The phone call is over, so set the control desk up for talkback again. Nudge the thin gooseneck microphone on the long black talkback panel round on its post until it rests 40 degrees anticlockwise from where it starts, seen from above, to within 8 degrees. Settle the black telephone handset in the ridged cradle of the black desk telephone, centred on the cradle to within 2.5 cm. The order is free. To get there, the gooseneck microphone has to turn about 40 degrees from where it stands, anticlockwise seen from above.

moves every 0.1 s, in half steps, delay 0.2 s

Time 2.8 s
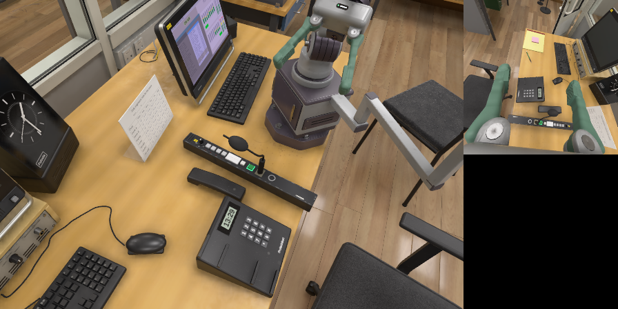C551 R532577353455555430416499554100

hold
R494512506501504498500
R486532515504510493500
R477556523509518489500
R469576533511526486500
R463586538512530484500
R462590540513532482500
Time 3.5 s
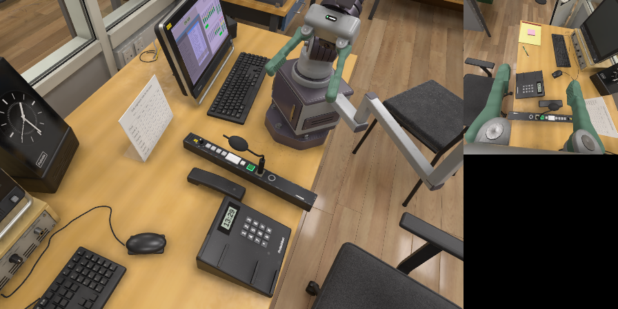C551 R529586356451561437421501562100

R462592540515532483500
R462592540515532483500
R464590541513530482500
R464590541513530482500
R465590540515530483500
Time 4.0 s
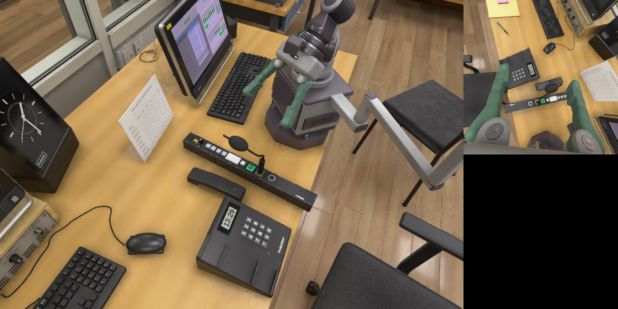C551 R518610367447575460443504582100

R466592538515530483500
R468590530510524487500
R473588521508518491500
R479578511506510494500
R486568503
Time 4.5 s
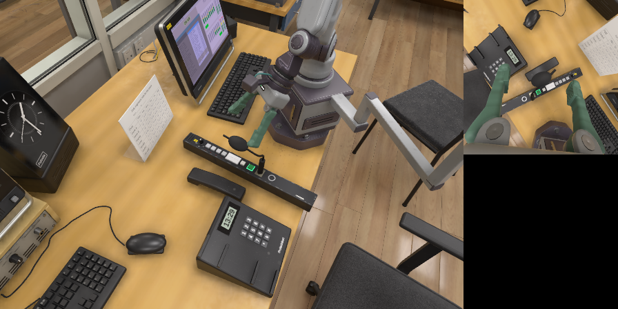C551 R509635376451585481465500594100

R489560498
R492550498
R495536497498502499500
R497520498
hold
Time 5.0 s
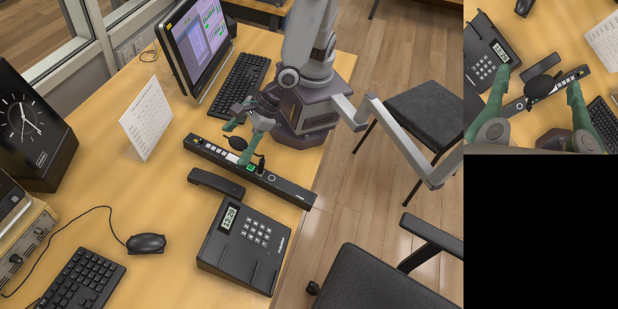C551 R506651377453587484468499595100

hold
hold
hold
R505498480
R509496461500498500500
R511498462500490500500
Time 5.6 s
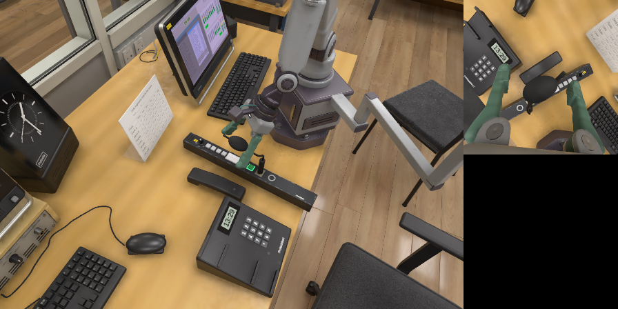C551 R505653377453587484468500595100

R512498472500482500500
R513500478500480500500
R514500480500478500500
R513500482500478500500
R516500481500480500500
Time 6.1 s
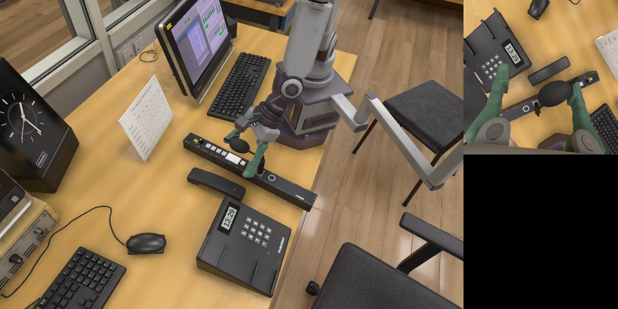C551 R508653369454587480459500591100

R516500481498480499500
R516500484498478499500
R518498485500478500500
R520500486500478500500
R520500486500480500500
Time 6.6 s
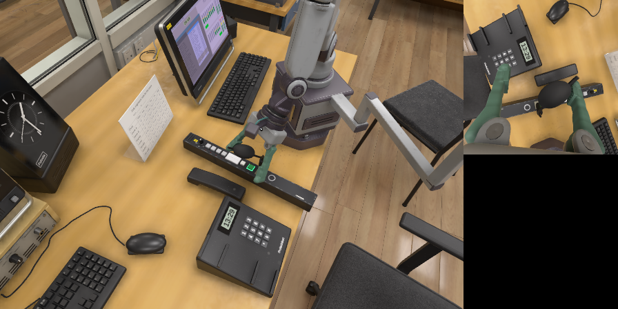C551 R512653364459587471442500581100

R520500486500480500500
R516498489500482500500
R514500492500486500500
hold
hold
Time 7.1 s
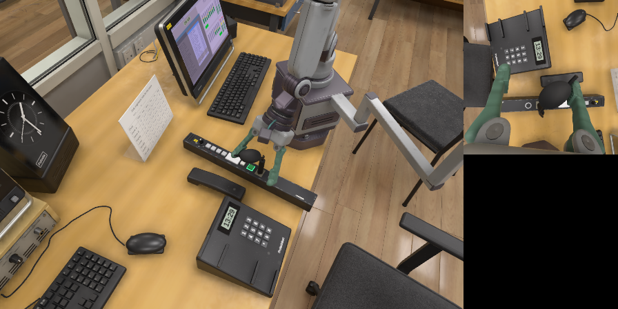C551 R517653360465587464427499569100

hold
R490484508502492501500
R480466514505482503500
R479452508505474503500
R481450493504468505500
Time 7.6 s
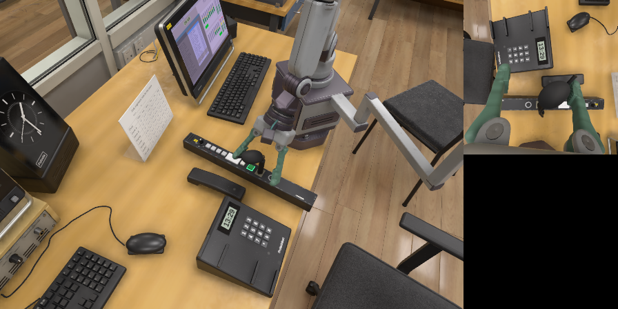C551 R517651360467587463424499565100

R478468475506464506500
R472490460508462502500
R471508455509462501500
R471514455509462501500
R469518458510462499500
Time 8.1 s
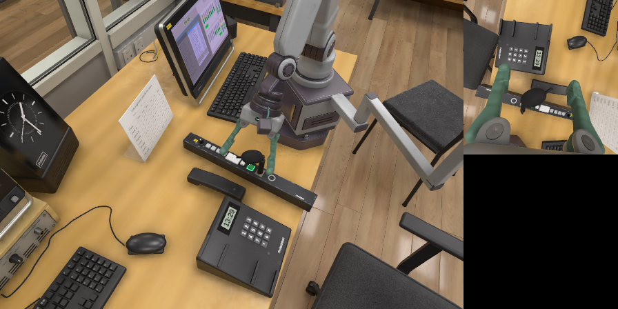C551 R511642357476588459408493539100

R466522463508464498500
R461526472507464497500
R457530479507462497500
R454534491505462496500
R454536503505462496500
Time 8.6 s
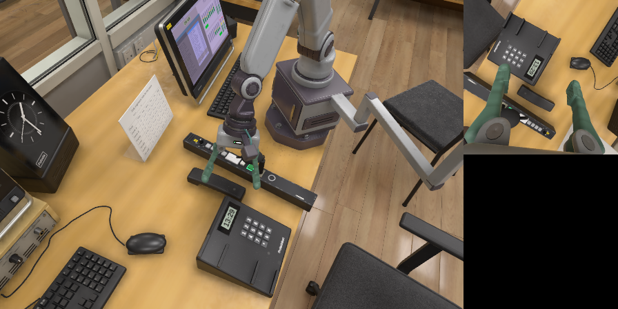C551 R502648347491592461400492505100

R456536516503462495500
R460538525501464491500
R464536532500464488500
R467534539497464489500
R472532546496464488500
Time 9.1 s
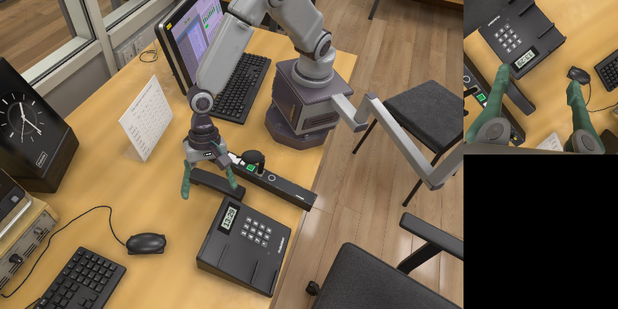C551 R490658348510593465405498470100

R477532547491466488500
R480530549489466487500
R484526551488466486500
R485524552485468486500
R487524553482470487500
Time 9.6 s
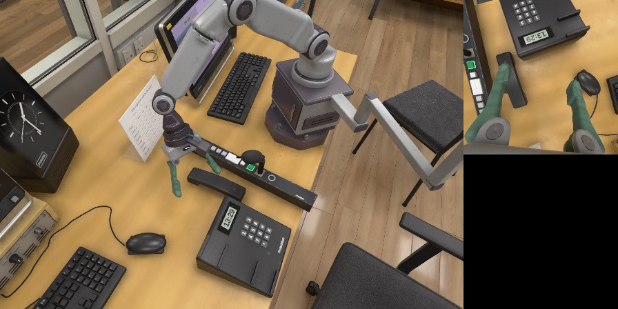C551 R483667360532589467420506440100

R490522552479472488500
R493522551477472488500
R495522548475474487500
R499526544475476487500
R510540534480482486500
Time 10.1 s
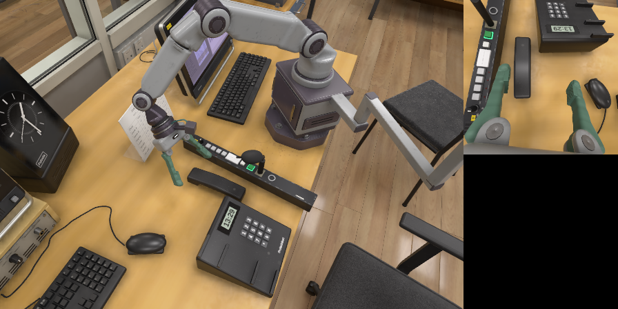C551 R480673374552578464441502419100

R522550522489488487500
R526546506496490491500
R524534495500494493500
R513518494
R505506496
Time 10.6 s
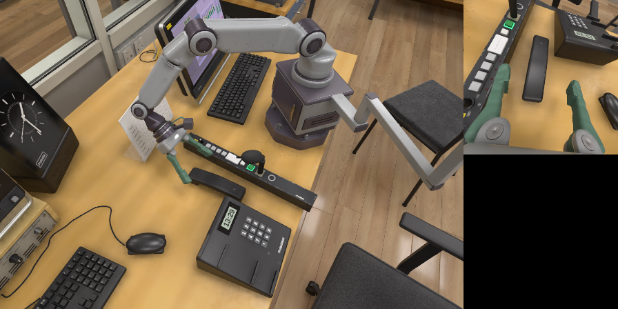C551 R484683382566565462454495411100

hold
hold
R510514499502500501476
R522528499
R529534494500502500500
